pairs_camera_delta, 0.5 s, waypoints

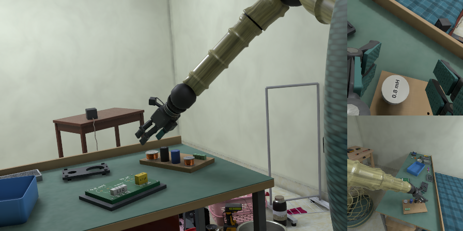R -89 72 1485, -53 59 61, 65 -18 74, 74. Camera 421, -8 -98 -17

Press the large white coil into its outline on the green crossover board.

position x=+3 y=+29 z=+3 rotation rx=+0.4 ry=-0.1 rz=+0.1
